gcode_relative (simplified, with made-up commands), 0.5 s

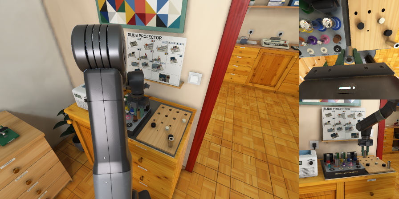R 498 -209 153, -1 0 -100, -76 -65 1, 26. Base. Camera -87 -34 689, 75 -31 -58, -38 -92 0

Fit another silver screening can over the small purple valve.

G91 G1 X96.3 Y56.2 Z32.7 A0.0 B0.0 C0.0 S0.0
